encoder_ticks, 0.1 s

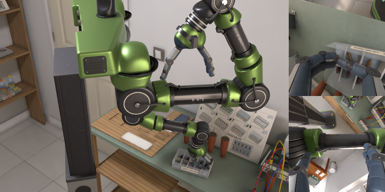R joints 4 80 131 3 109 -2, 244 -237 1645, 0 0 -100, 100 0 0, 126, tips 0 -75 146, 12 74 147, -12 74 147. L joints -17 5 76 -4 -94 -18, 495 81 889, 36 -25 -90, -73 52 -44, 0, tips 0 9 128, 12 -8 131, -12 -9 131. Torso joints 842. Base. Camera -67 -1083 2128, 17 83 -54, 98 -21 0
2093,2958,3540,2078,3288,2024,126,0,-75,146,12,74,147,-12,74,147,1852,2104,2911,1998,981,1845,0,0,9,128,12,-8,131,-12,-9,131,842,0,0,2048

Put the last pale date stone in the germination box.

2093,2958,3540,2078,3287,2024,126,0,-75,146,12,74,147,-12,74,147,1851,2104,2911,1998,981,1845,4,0,11,128,12,-11,131,-12,-12,131,842,0,0,2048
